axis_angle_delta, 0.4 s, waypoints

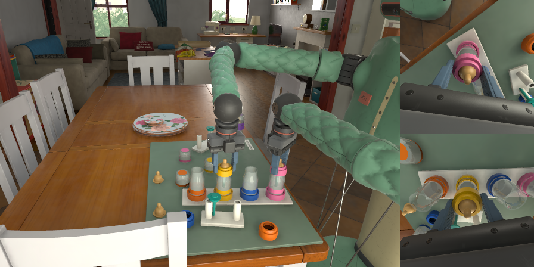R 722 76 907, 0 0 -100, -100 -5 0, 52. L 544 102 907, 0 0 -100, 77 64 0, 52. Base. Camera 958 870 1393, -17 -90 -40, -98 18 1

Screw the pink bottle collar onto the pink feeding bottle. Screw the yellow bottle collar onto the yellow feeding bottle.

right position: 0.0 0.0 -0.5; rotation: 0.97 0.01 -0.22 0.4; gripper: 4.4
left position: 0.0 0.0 -0.6; rotation: 0.00 0.00 -1.00 22.8; gripper: 4.4
base: 0.0 0.0 0.0
